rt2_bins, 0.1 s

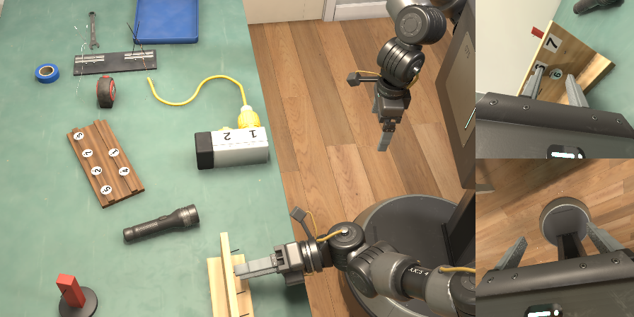R 313 42 83, 0 0 -100, 0 -100 0, 110. L 620 428 72, 95 18 -24, -17 -33 -93, 43. Base. Camera 614 926 1044, 2 -63 -78, -100 -5 1

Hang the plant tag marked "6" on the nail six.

0 128 128 128 128 128 128 0 121 127 131 128 128 128 131 128 128 128
